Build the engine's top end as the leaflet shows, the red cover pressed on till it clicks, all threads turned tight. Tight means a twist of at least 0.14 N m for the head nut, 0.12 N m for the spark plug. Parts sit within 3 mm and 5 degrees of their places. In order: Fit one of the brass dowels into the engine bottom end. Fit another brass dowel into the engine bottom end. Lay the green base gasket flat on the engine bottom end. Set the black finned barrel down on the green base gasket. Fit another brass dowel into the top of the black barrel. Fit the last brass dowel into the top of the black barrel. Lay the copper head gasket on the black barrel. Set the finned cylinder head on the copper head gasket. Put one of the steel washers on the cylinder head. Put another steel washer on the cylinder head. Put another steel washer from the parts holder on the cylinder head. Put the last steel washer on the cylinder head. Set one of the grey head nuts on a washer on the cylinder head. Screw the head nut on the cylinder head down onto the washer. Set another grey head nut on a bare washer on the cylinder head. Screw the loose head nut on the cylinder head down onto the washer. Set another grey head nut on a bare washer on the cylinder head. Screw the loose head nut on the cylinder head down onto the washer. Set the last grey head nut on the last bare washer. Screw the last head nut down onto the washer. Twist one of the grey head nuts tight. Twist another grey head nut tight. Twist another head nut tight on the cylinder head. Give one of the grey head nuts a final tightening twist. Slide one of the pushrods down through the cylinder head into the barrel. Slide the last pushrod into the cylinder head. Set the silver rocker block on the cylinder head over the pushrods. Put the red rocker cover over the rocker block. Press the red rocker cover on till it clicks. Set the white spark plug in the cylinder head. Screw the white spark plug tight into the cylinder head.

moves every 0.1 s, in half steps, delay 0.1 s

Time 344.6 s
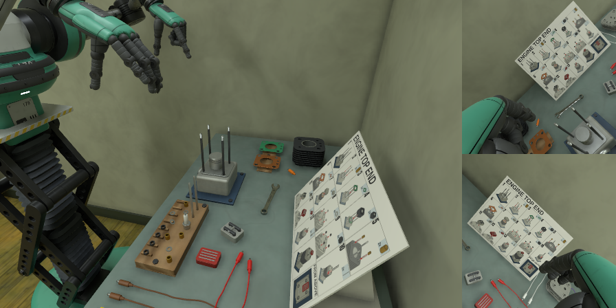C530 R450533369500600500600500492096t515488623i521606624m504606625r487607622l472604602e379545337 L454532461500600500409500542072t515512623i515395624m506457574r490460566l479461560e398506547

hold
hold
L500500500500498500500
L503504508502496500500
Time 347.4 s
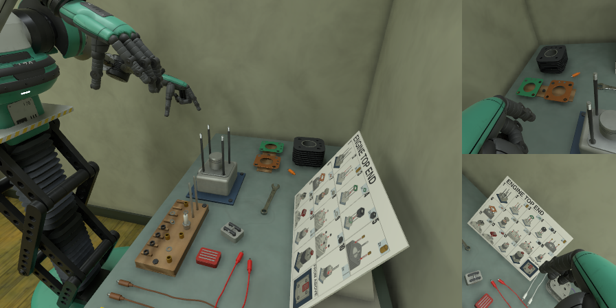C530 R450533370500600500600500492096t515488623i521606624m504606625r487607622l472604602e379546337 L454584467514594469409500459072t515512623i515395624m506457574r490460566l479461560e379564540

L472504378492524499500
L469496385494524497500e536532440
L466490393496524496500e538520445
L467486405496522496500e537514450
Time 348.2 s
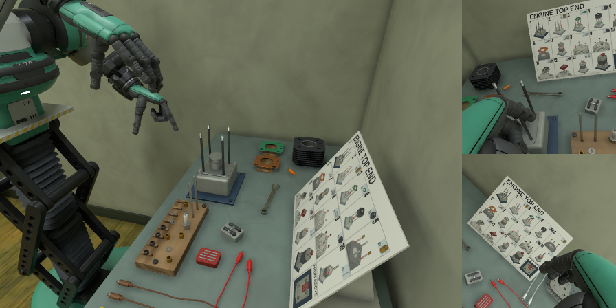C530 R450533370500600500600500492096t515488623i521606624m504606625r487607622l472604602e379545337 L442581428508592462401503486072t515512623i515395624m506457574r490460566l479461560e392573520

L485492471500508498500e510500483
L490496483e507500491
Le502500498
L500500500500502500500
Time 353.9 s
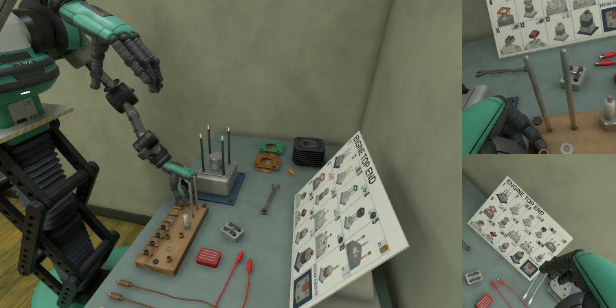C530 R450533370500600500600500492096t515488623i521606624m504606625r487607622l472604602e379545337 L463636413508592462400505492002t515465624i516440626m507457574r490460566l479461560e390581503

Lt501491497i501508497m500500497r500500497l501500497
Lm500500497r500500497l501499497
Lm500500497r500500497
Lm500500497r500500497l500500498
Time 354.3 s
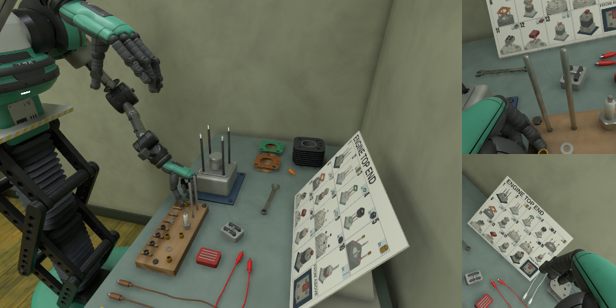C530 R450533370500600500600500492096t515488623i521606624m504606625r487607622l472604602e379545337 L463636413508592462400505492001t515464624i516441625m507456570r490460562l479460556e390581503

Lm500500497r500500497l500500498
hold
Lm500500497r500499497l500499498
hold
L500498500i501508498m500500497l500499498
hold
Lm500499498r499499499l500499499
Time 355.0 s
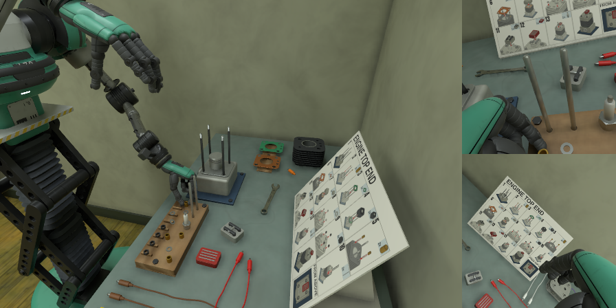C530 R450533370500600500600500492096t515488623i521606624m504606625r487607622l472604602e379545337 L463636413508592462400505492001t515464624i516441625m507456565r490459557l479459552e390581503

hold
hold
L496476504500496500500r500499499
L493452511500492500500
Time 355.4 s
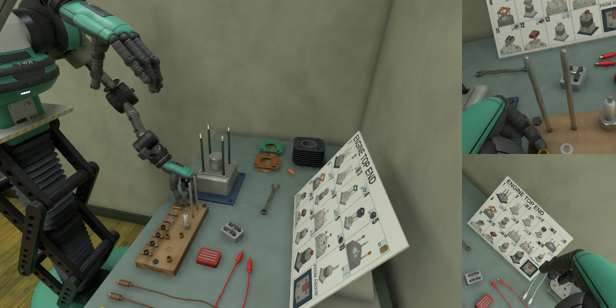C530 R450533370500600500600500492096t515488623i521606624m504606625r487607622l472604602e379545337 L463636413508592462401505491001t515464624i516441625m507455563r490458557l478458551e390581503

L485434530500484500500
L475428549500474500500e484498536
L475422561500466500500e482496536
L477418563500466500500e485496530
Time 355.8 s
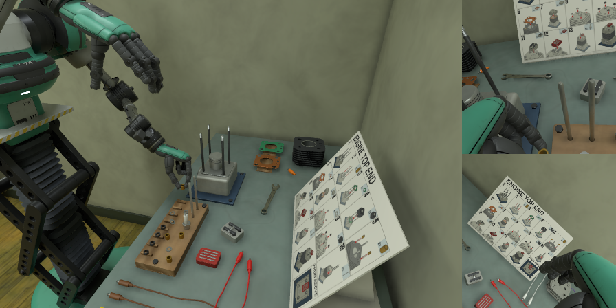C530 R450533370500600500600500492096t515488623i521606624m504606625r487607622l472604602e379545337 L459622420514592463403505477001t515464624i516441625m507455563r490457556l478458551e388581508

L488414560500466500500e492496519
L498414559502466502500e503496510
L510412555502466502500e512494499
L520414554500466500500e519494494
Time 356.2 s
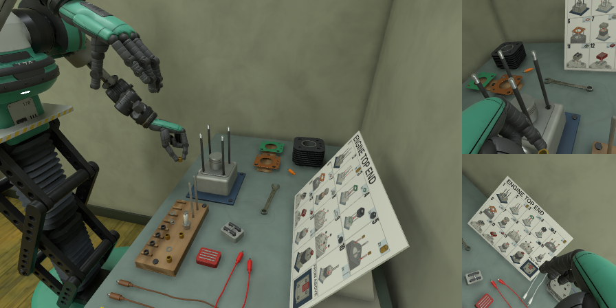C530 R450533370500600500600500492096t515488623i521606624m504606625r487607622l472604602e379545337 L458602435523592468413505452001t515464624i516441625m507455563r490457556l478458551e387579513

L532422557500466500500
L545432561500464500500
L557442564500464500500
L562456566502464500500
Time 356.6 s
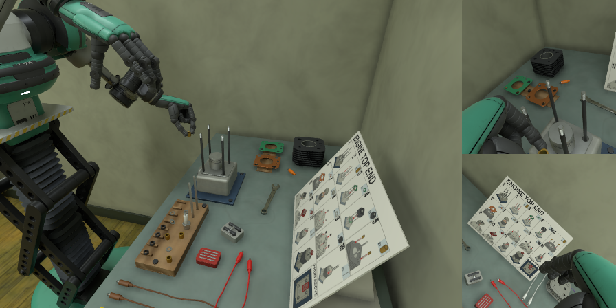C530 R450533370500600500600500492096t515488623i521606624m504606625r487607622l472604602e379545337 L465589446530592473425505434001t515464624i516441625m507455563r490457556l478458551e391578511

L559466560502468500500
L550474551500474500500e527482493
L534494532500482500500
L516510516
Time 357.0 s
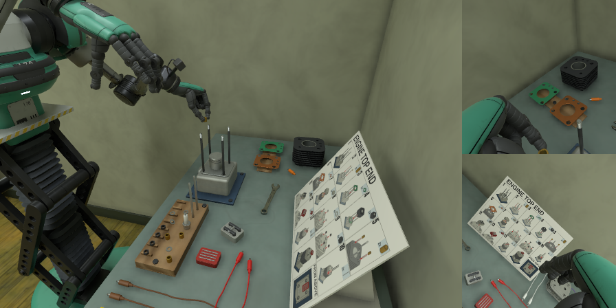C530 R450533370500600500600500492096t515488623i521606624m504606625r487607622l472604602e379545337 L477582458534592480441505419001t515464624i516441625m507455563r490457556l478458551e397575508

L505512506
L500504502
hold
L500498498500498500500
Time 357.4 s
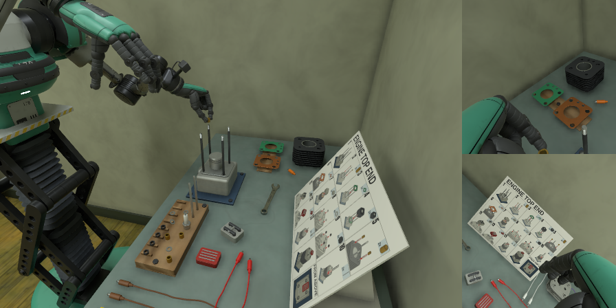C530 R450533370500600500600500492096t515488623i521606624m504606625r487607622l472604602e379545337 L478584459535592481442505418001t515464624i516441625m507455563r490457556l478458551e397575509

hold
hold
hold
L500504498502500502500
L500508498502500504500
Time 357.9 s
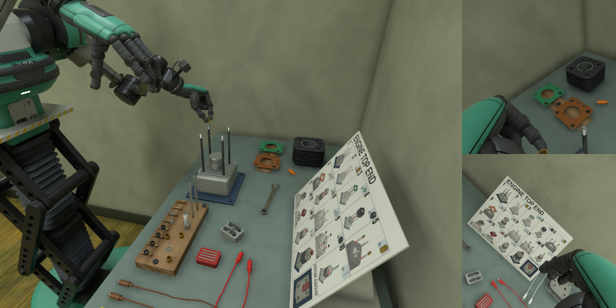C530 R450533370500600500600500492096t515488623i521606624m504606625r487607622l472604602e379545337 L478584459535592482443505418001t515464624i516441625m507455563r490457556l478458551e397575508

L500510498
L500510500500500502500
L500510500
L500508500
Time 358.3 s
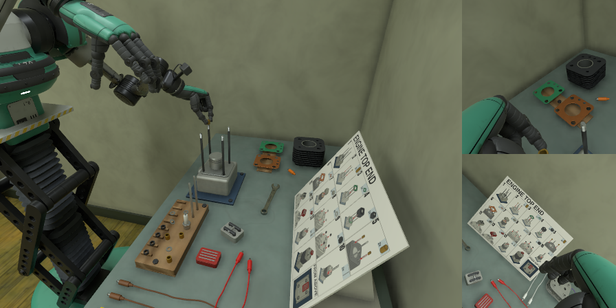C530 R450533370500600500600500492096t515488623i521606624m504606625r487607622l472604602e379545337 L478586458533593483443505418001t515464624i516441625m507455563r490457556l478458551e397575508

L500508500
L500508500
hold
hold
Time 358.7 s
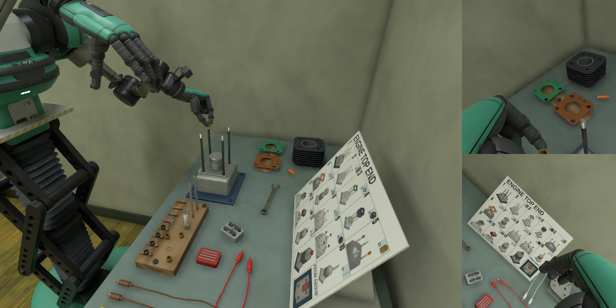C530 R450533370500600500600500492096t515488623i521606624m504606625r487607622l472604602e379545337 L478588458533593483443505418001t515464624i516441625m507455563r490457556l478458551e397575508

hold
L500518500
L500540500
L498554500
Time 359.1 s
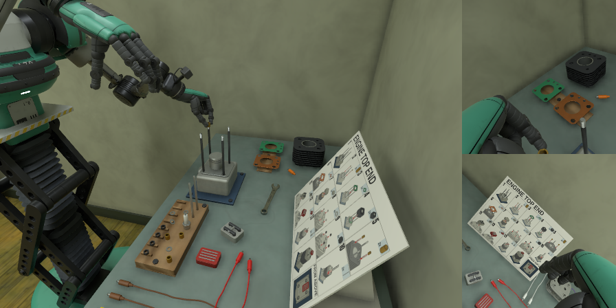C530 R450533370500600500600500492096t515488623i521606624m504606625r487607622l472604602e379545337 L478589458533593483443505418001t515464624i516441625m507455563r490457556l478458551e396576508

L498558500
L500558500e485506508
L500560500e489506507
L500558500
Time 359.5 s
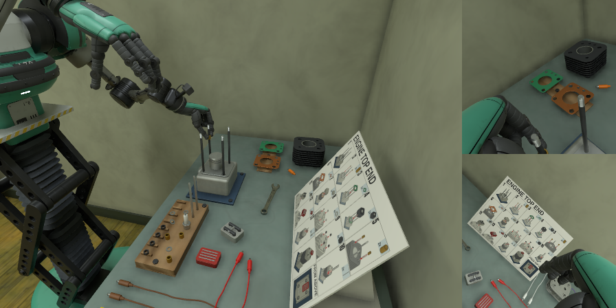C530 R450533370500600500600500492096t515488623i521606624m504606625r487607622l472604602e379545337 L478601458533593483443505418001t515464624i516441625m507455563r490457556l478458551e393578509

L498560500
L498556500
L498556500
L500546500
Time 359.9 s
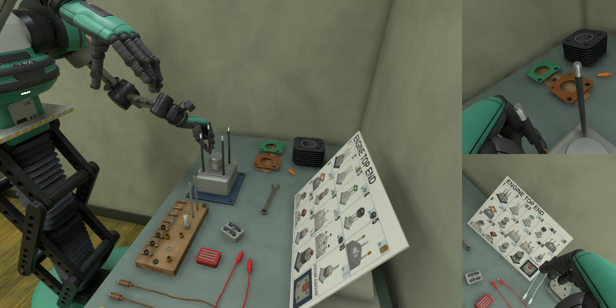C530 R450533370500600500600500492096t515488623i521606624m504606625r487607622l472604602e379545337 L478614458533593483443505418001t515464624i516441625m507455563r490457556l478458551e390580509

L500534500
L500518500
hold
hold
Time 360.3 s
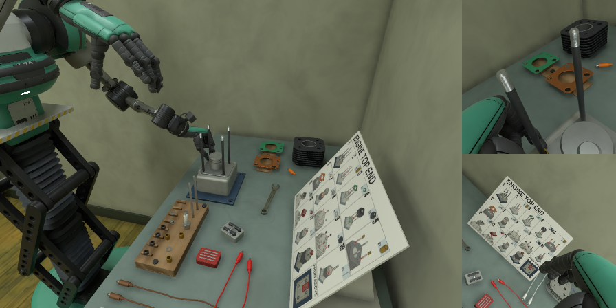C530 R450533370500600500600500492096t515488623i521606624m504606625r487607622l472604602e379545337 L478621459533593483443505418001t515464624i516441625m507455563r490457556l478458551e388581508

hold
L500502500
L498504500t501493498
L496504498
L494502499
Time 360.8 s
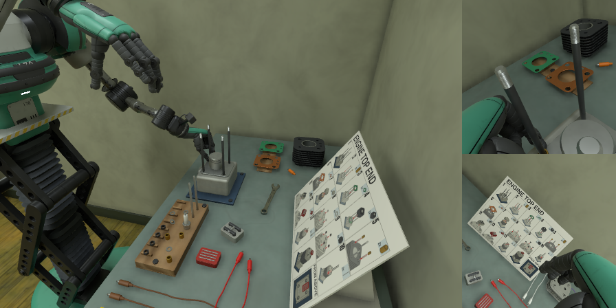C530 R450533370500600500600500492096t515488623i521606624m504606625r487607622l472604602e379545337 L478622459533593483443505418001t515464624i516441625m507455563r490457556l478458551e388581508

L500502496
L504502496500502502500
L500500498
L494498503
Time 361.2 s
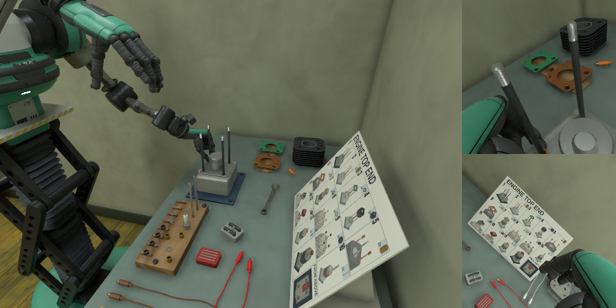C530 R450533370500600500600500492096t515488623i521606624m504606625r487607622l472604602e379545337 L478622458533593483443505418001t515464624i516440626m507455563r490457556l478458551e388581507

L500500500
L506500495
L500498498
L494498503
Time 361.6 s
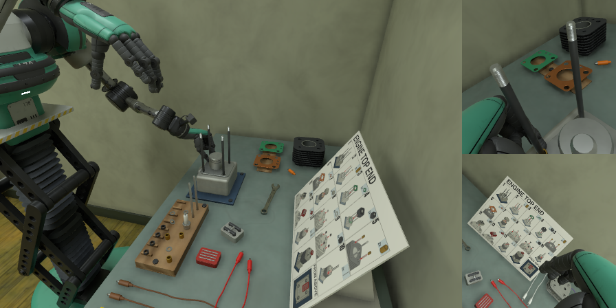C530 R450533370500600500600500492096t515488623i521606624m504606625r487607622l472604602e379545337 L479622458532593483442505418001t515464624i516440626m507455563r490457556l478458551e388581507

L500500502
L506500497
L502498500
L494498505t501494499i501510497e499496510
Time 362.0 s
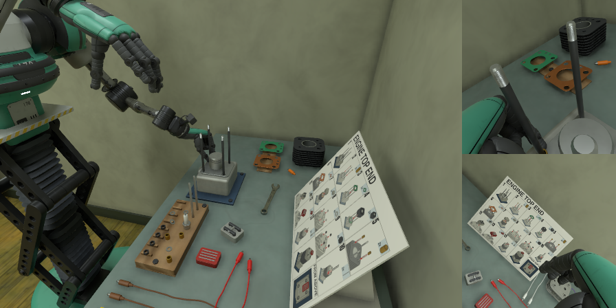C530 R450533370500600500600500492096t515488623i521606624m504606625r487607622l472604602e379545337 L479622458532593483442505418001t515464624i516440626m507455563r490457556l478458551e388581507

L498500502
L506500497
L502500500
L496500504t501492497i501508497
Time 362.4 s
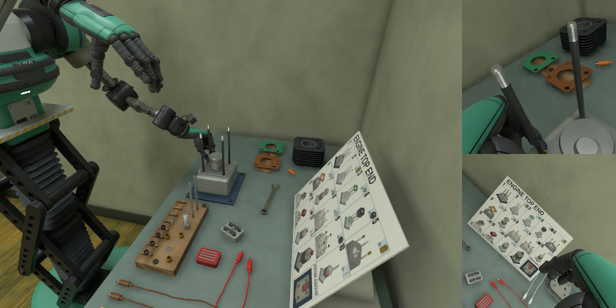C530 R450533370500600500600500492096t515488623i521606624m504606625r487607622l472604602e379545337 L479622459532593483442505418002t515465625i516442625m507455563r490457556l478458551e388580508

L500500502
L506500497
L502500496
L496500498
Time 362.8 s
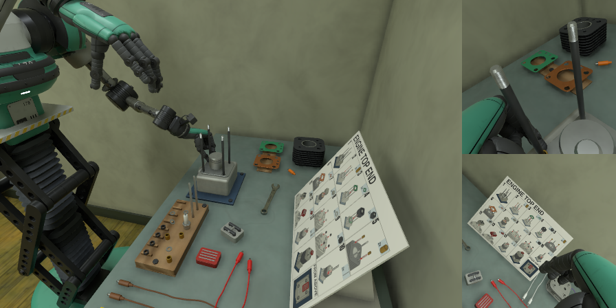C530 R450533370500600500600500492096t515488623i521606624m504606625r487607622l472604602e379545337 L479622459532593483442505418002t515465624i516442625m507455563r490457556l478458551e388580508

L496500498
hold
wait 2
Lt501494499i501506498
L498498500t500498500i500502500
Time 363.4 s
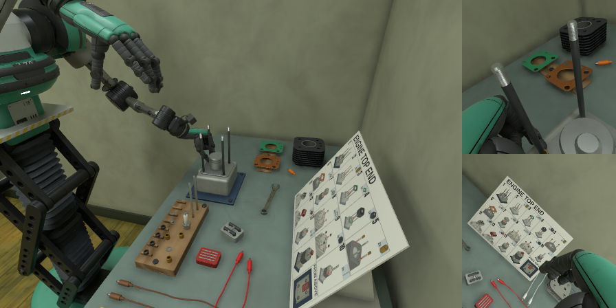C530 R450533370500600500600500492096t515488623i521606624m504606625r487607622l472604602e379545337 L478623459532593483442505418002t515464624i516441625m507455563r490457556l478458551e388581508

L489488507t500501500i500499500
L481482514t500502500i500499500
L485484512t500502499i500499499
Lt500504500i500497500m500500502r500501501l500501501
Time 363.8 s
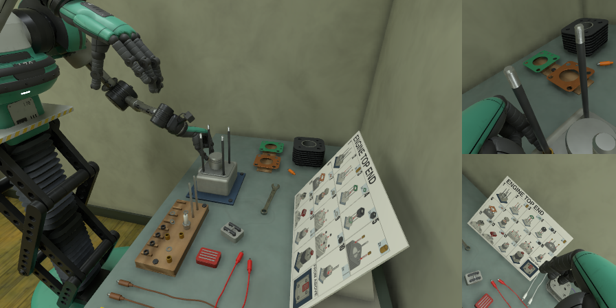C530 R450533370500600500600500492096t515488623i521606624m504606625r487607622l472604602e379545337 L476621460532593483442505418003t515465624i516440625m507455563r490457556l478458551e387581510

Lt500504500i499497500r500503503l500502504
Li499497500m500501507r500502506l500501503
Lm500501504l501502503
Lt500501500i500499500m499501507r500500503l501501504
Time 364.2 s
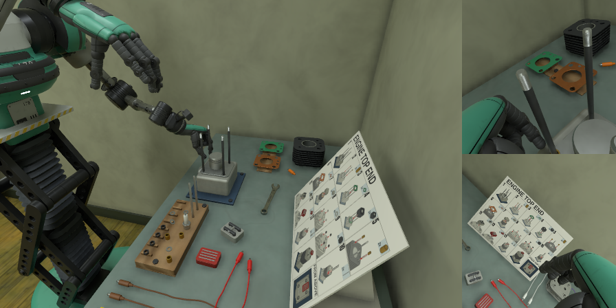C530 R450533370500600500600500492096t515488623i521606624m504606625r487607622l472604602e379545337 L476620460532593483442505418008t515469624i515437625m507456566r490460559l478460554e387580511

Rm500499500 Lm499500505r500500502l501501504
Ri498500500m500485500r500492501l500499501 Lm499500505r500500502
Ri496500500m500453485r500462496l502480507 Lm500500502r500500502
Ri495500500m501445465r502437471l505448499 Lm500500502r500500502l500500501
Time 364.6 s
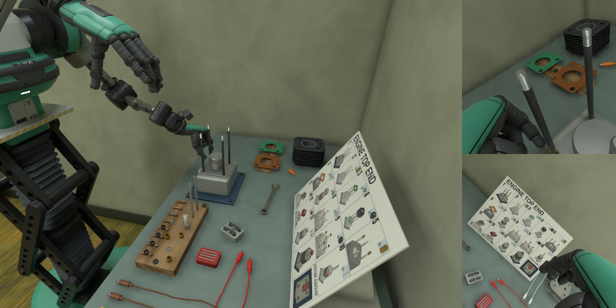C530 R450533370500600500600500492096t515488623i521606624m504603625r488605622l472604602e379545337 L476620460532593483442505418009t515470624i515435625m506457573r490460563l479461558e387580511

Rm502457453r502446450l507437471 Lr500500502l500500501
Ri498500500m502481464r502472451l505457452
Rr501495472l502486460
Rm501499494l500500484
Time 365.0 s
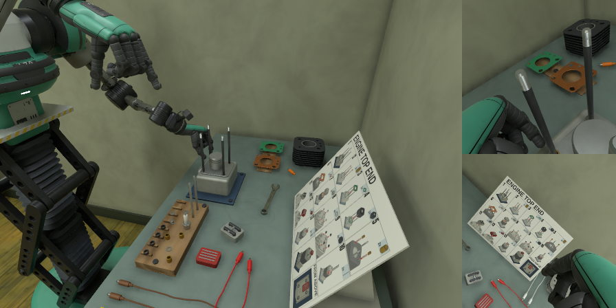C530 R450533370500600500600500492071t515488623i516604624m506545581r490540577l479538579e379545337 L476620460532593483442505418009t515470624i515435625m506457574r490460565l478461559e387580511

Rm500500498r500501497l501500498
Rr500500498l501500498 L494488503500502500500
Rl501500498 L487468506502504500500
L478452504504512502500
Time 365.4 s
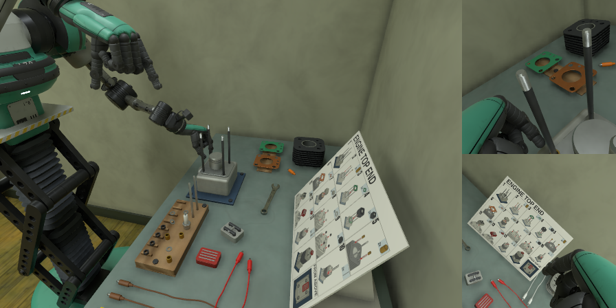C530 R450533370500600500600500492072t515488623i516605624m506544575r490540567l479538562e379545337 L475619461532593482442505419009t515470624i515436625m506457574r490460566l478461559e386580511

Rl500500499 L472450499506524503500e500482540
L467454494509534505500
L467458492511538505500
Rl500501499 L467460490511538505500
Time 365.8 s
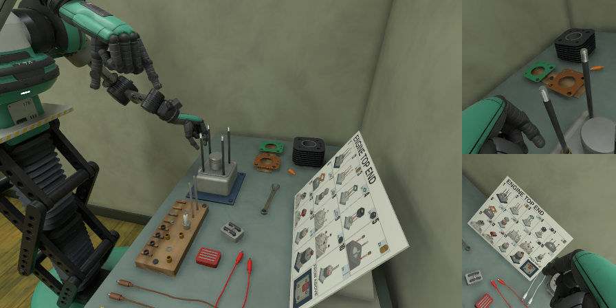C530 R450533370500600500600500492072t515488623i516606624m506544575r490540566l479538560e379545337 L470609460528594482430507429009t515470624i515435625m506457574r490460566l478461559e386577518

L466460488511536505500
L468460485511536505500
L470462485511536505500
L470462483509536505500
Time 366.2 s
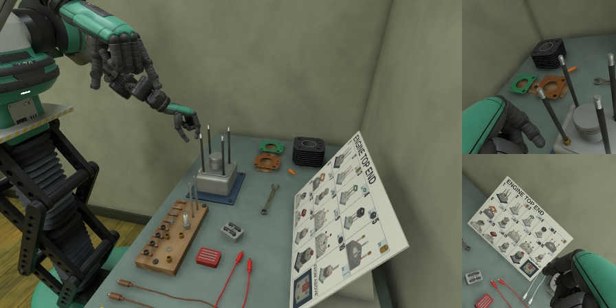C530 R450533370500600500600500492072t515488623i516606624m506544575r490540566l478539560e379545337 L463601458520596483414509451009t515470624i515435625m506457574r490460566l478461559e386573525

L472462481509536505500
L476462479511536505500
L479462476511538505500
L481462474509538505500e523478510
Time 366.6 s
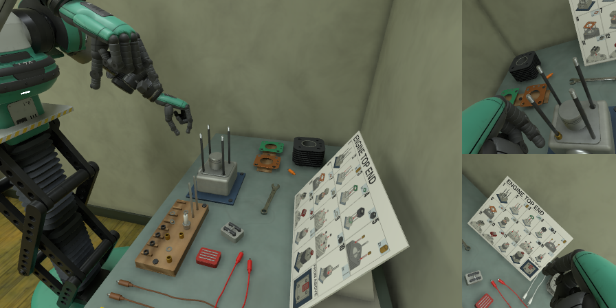C530 R450533370500600500600500492072t515488623i516606624m506544575r490540566l478539560e379545337 L456593454513598486404509475009t515470624i515435625m506457574r490460566l478461559e388569529

L485464473509536505500
L487468475511536505500
L489470475511536505500
L489472475509536505500
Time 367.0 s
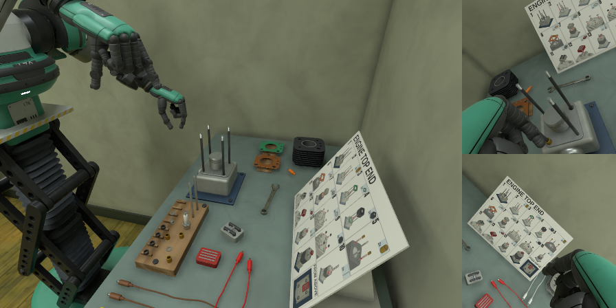C530 R450533370500600500600500492072t515488623i516606624m506544575r490540566l478539560e379545337 L453586449506599491400507502009t515470624i515435625m506457574r490460566l478461559e393565530

L489474477509536505500
L492476479508534503500
L494478481508530503500
L494484485506524503500
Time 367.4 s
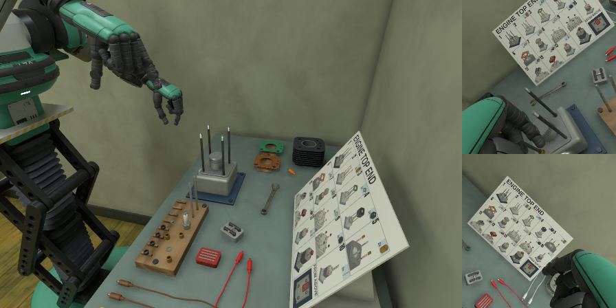C530 R450533370500600500600500492072t515488623i516606624m506544575r490540566l478539560e379545337 L451581444502600497404503528009t515470624i515435625m506457574r490460566l478461559e398563528

L497490490504518504500
L498494496502512502500
L500496498
hold
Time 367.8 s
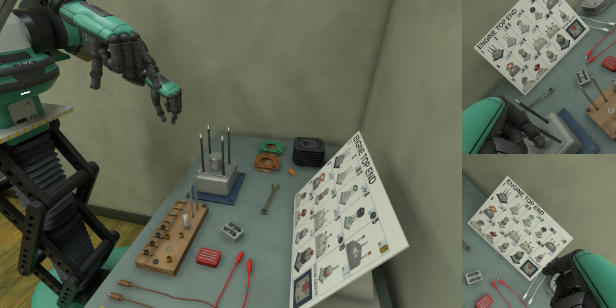C530 R450533370500600500600500492072t515488623i516606624m506544575r490540566l478539560e379545337 L450578442500600501409499541009t515470624i515435625m506457574r490460566l478461559e400561527

hold
hold
R500502500 L500502500
R500514500e502516502 L500512500e498516498
R500528500e504532504 L500528500e498536496
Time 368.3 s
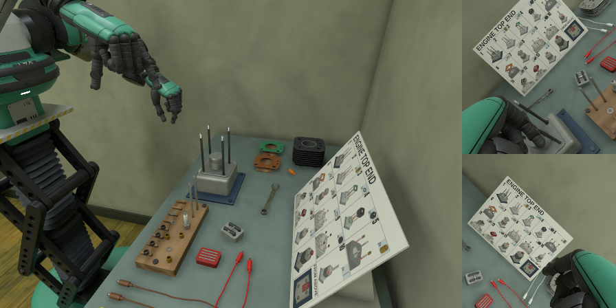C530 R450534370500600500600500492072t515488623i516606624m506544575r490540566l478539560e379546337 L450579442500600501409500542009t515470624i515435625m506457574r490460566l478461559e400562527

R500542500e506548503 L498542500e497552494
R502550500e504552502 L500550500e498558496
R502554500e504554500 L502554500e498558496
R500550498e506554499 L502550500e500556496
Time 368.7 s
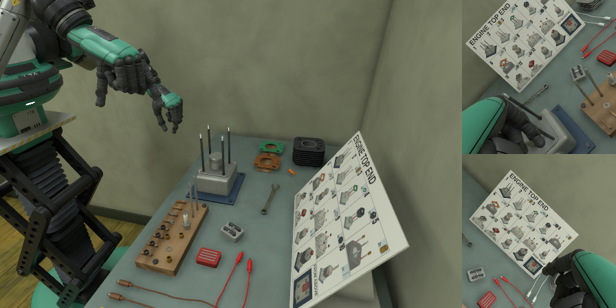C530 R451543370500600500600500492072t515488623i516606624m506544575r490540566l478539560e379554338 L450588442500600501409499542009t515470624i515435625m506457574r490460566l478461559e400571526

R500544498e508550501 L500544500e502554496
R500542500500500502500e510548501 L498542500500500502500e502552496
R500542500e510546501 L498542500e502550496
R500540500e508546499 L500540500e502548498
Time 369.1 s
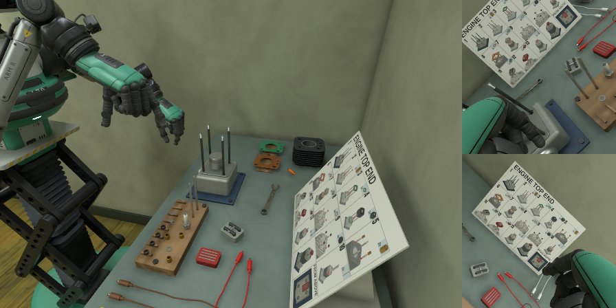C530 R451553370499600500600501492072t515488623i516606624m506544575r490540566l478539560e381565338 L450598442499600501409499542009t515470624i515435625m506457574r490460566l478461559e400582525

R500540500e508546499 L500540500e504548498
R500538500e510546499 L500538500e504550498
R498540500e510548499 L500540500e504552498
R498538500e510546497 L500538500e504552496
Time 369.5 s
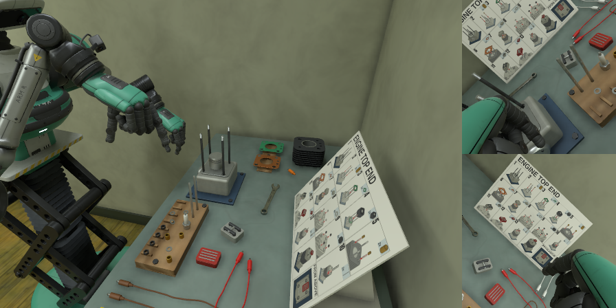C530 R451562370499600500600501492072t515488623i516606624m506544575r490540566l478539560e382575338 L450607442499600501409499542009t515470624i515435625m506457574r490460566l478461559e400592525

R500538500e509542493 L500538500e504552496
R500530500500500498500e511534489 L500530500500500498500e507550493
R498516500e513524491 L498518500e509544493
R496504500e510510495 Le505524493
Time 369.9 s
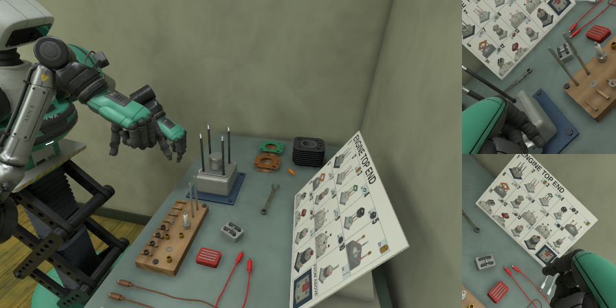C530 R451569370500600500600500492072t515488623i516606624m506544575r490540566l478539560e385585336 L450614442500600501409499542009t515470624i515435625m506457574r490460566l478461559e402605523

Re502500498 L500498500
R498498502
hold
hold
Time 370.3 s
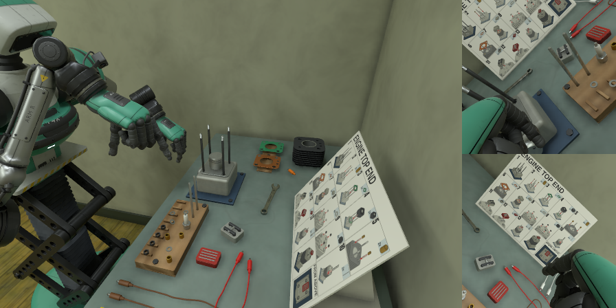C530 R450568370501600500600499492072t515488623i516606624m506544575r490540566l478539560e386585336 L450614442500600501409500542009t515470624i515435625m506457574r490460566l478461559e402606523

R502514500502492502500t500504501i500497501e487502487
R504528500506484501500t500509501i500491501e473504473
R506550497510476503500t500511501i500489501e456510463
R506568497513472505500t500513500i500488500e450524467
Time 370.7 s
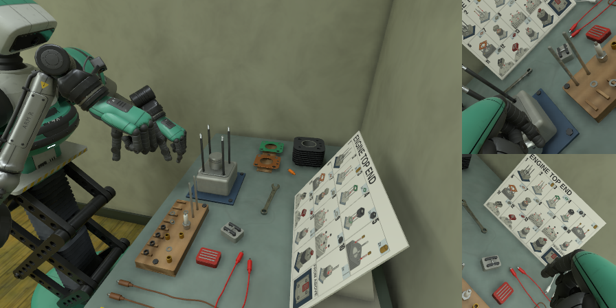C530 R451572370500600502600500500062t515494624i516599625m506544575r490540566l478539560e383585333 L450614442500600501409499542009t515470624i515435625m506457574r490460566l478461559e402606523

R508578499513468505500t500512500i500488500e454534481
R508582501513466505500t499513500i499486500
R510578501512466503500t500514500i500487500
R508574499514468502500t500513500i500487500
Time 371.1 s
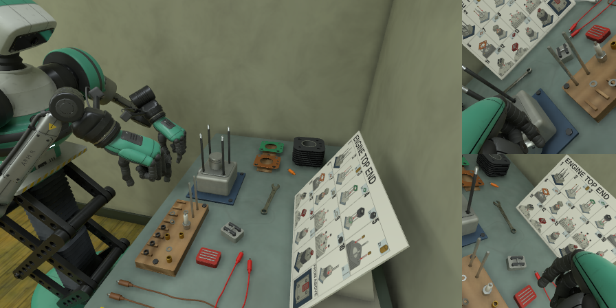C530 R452588370494599511597503523039t515509624i515583625m506544575r490540566l478539560e374591329 L450614442500600501409499542009t515470624i515435625m506457574r490460566l478461559e402606523

R508568499515468504500t500511500i500488500
R508564499513468505500t500509500i500489500
R508564501513466505500t500508500i500494500
R508564503513466505500t500508500i500496500
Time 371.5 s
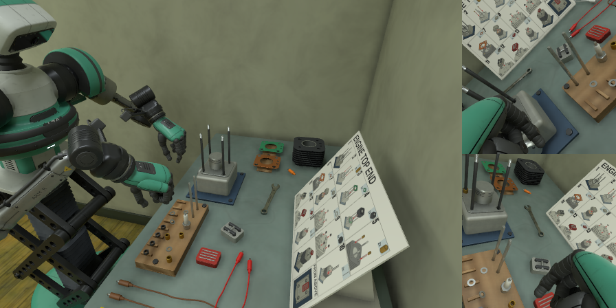C530 R454602370488598518589503546018t515523624i515569625m506543574r490540566l478539560e370597330 L450614442500600501409500542009t515470624i515435625m506457574r490460566l478461559e402606523

R508564503513468505500t500503500i499496500
R508566501512468503500i500499500
R510568501512468503500t501512497i502487497m500500499r500500499l500500499
R510568501512468503500t500502500i500499500m500500499r500500501l501500500
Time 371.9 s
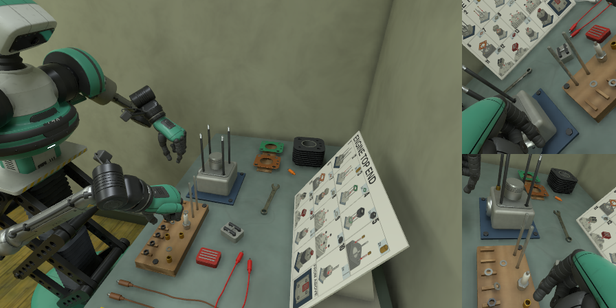C530 R455616371480595523575500566012t515527624i515565625m506543574r490540566l478539559e371600333 L450614442500600501409499542009t515470624i515435625m506457574r490460566l478461559e402606523

R508558501510470503500t501510497i501490497r500500499l501500499
R506546501508474503500t500496501i499505501m500500501r500500501l500500501
R504530502506482503500i499504501
R502518502504488502500t499494502
